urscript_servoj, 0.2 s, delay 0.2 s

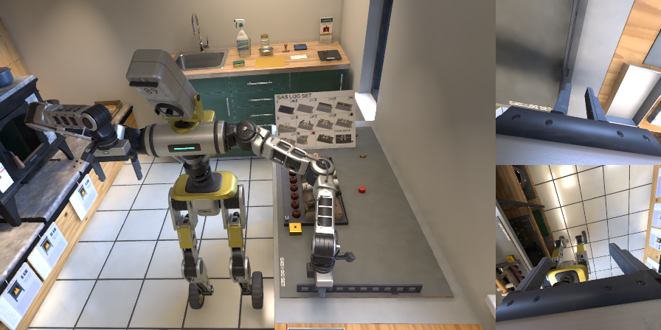R joints 148 43 -107 113 -43 97 -113, 303 -157 431, 0 0 -100, 0 -100 0, 110. L joints 58 61 -63 73 76 -84 98, 477 450 82, 0 0 -100, 100 -1 0, 27. Torso joints 466. Base. Camera 1084 332 1037, -80 -9 -60, -5 99 -9
servoj([2.5749, 0.7567, -1.8644, 1.9774, -0.7570, 1.6946, -1.9790]) # right
rq_move(0) # right
servoj([1.0165, 1.0656, -1.0953, 1.2668, 1.3314, -1.4705, 1.7122]) # left
rq_move(193) # left
set_torso([0.466])
set_base([0.000, 0.000, 0.0000])

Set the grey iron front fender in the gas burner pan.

servoj([0.9962, 1.1213, -1.0675, 1.1592, 1.3627, -1.4500, 1.5411]) # left
